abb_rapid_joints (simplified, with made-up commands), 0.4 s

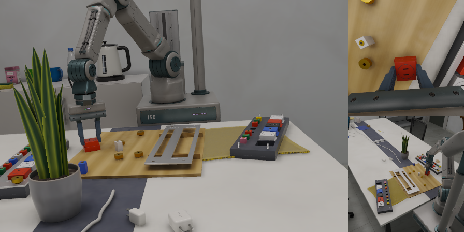R joints 38 39 15 102 -14 41 -39, 522 -233 41, 0 0 -100, 40 -92 0, 41. Torso joints 430. Base. Camera 1643 87 355, -97 -4 -22, -3 100 -7
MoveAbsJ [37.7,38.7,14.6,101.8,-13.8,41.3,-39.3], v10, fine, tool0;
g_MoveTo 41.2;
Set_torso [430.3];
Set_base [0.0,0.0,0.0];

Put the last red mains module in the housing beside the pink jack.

MoveAbsJ [38.1,35.2,15.6,101.3,-12.5,45.4,-39.9], v40, fine, tool0;
g_MoveTo 31.3;
